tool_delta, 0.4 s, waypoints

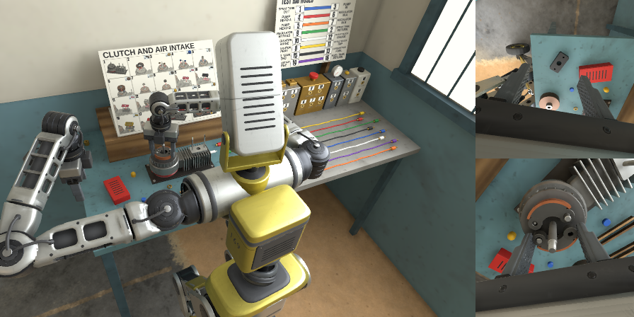R -184 829 882, 0 100 0, 100 0 -3, 60. L -356 720 608, 1 100 0, -25 0 97, 69. Base. Camera 1696, 7 68 73, 99 -10 0

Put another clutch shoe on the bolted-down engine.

R500500508500500500490 L500500500 B500500500
